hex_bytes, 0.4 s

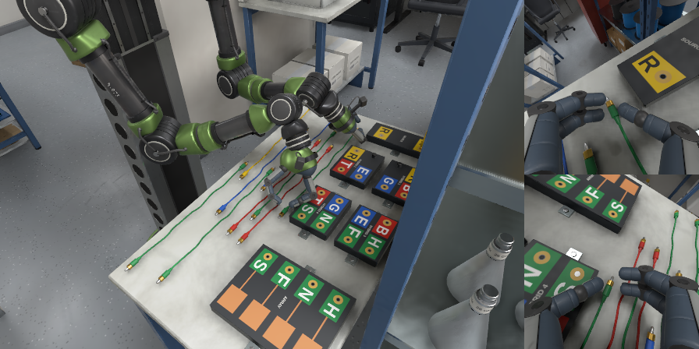R 8 646 570, -36 73 -59, -93 -32 17, 19, tips 0 -19 129, 12 17 130, -12 18 131. L 256 665 898, 56 65 51, 36 36 -86, 15, tips 0 16 129, 12 -15 130, -12 -16 130. Base. Camera 689, -5 69 73, 100 7 0

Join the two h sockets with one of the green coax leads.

800800800800800800D7F80080080080080080080080080079383486E80481B818DF480081D8188007EC80C8007F780D800800800
